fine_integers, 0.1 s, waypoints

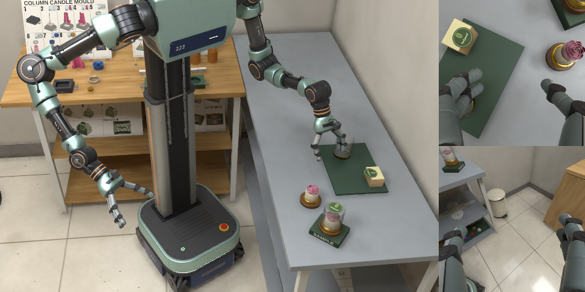R 393 -417 952, 80 34 -50, 41 -91 2, 126, tips 0 -75 146, 12 74 147, -12 74 147. L 541 302 950, 44 2 -90, -9 -99 -6, 84, tips 0 51 145, 12 -50 147, -12 -50 147. Base. Camera 1415 -812 2140, -62 44 -65, 57 82 1
39327,-41747,95236,-25058,-5489,-14590,12610,0,-7488,14559,1152,7363,14674,-1151,7363,14674,54102,30151,95014,-30151,1569,-7046,8358,0,5091,14541,1152,-4964,14668,-1151,-4990,14675,0,0,0

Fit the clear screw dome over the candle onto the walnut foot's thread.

39325,-41775,95208,-25064,-5494,-14598,12610,0,-7487,14559,1152,7360,14675,-1151,7360,14675,51929,36138,95361,-30706,-1346,-3917,8371,0,5118,14539,1152,-4917,14635,-1152,-4993,14702,-18,17,-7
